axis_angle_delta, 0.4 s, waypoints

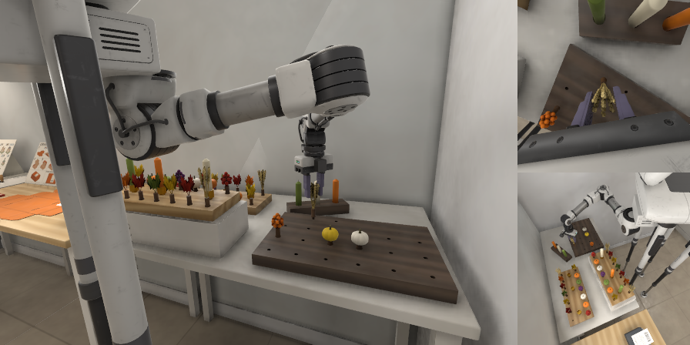R 703 -65 122, 0 1 -100, 93 -36 0, 34. Base. Camera 49 -531 382, 65 72 -23, 73 -68 -5

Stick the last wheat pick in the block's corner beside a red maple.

position: 0.1 0.3 2.8; gripper: 3.0
